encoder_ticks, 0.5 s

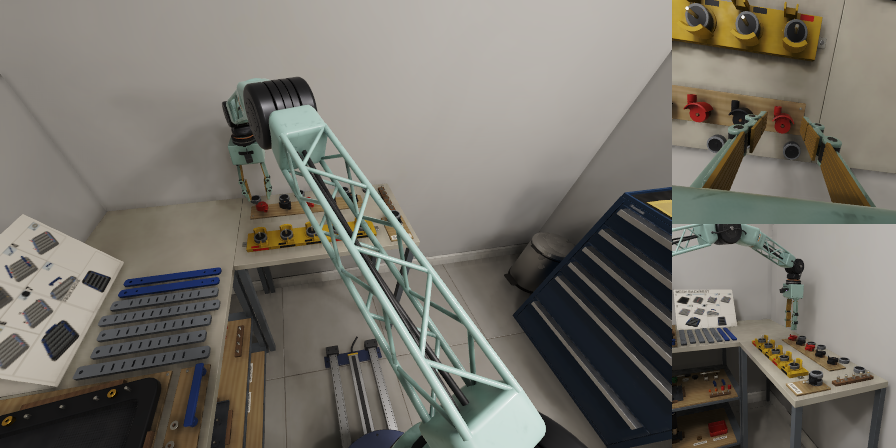R joints -20 67 46 0 69 20, 1023 367 111, -2 0 -100, 0 100 0, 67. Torso joints 145. Base. Camera 62 196 780, 72 -13 -68, -17 -99 0
1818,2808,2567,2050,2832,2277,67,145,0,0,2048

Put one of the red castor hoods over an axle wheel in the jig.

1821,2851,2549,2048,2794,2275,67,145,0,0,2048
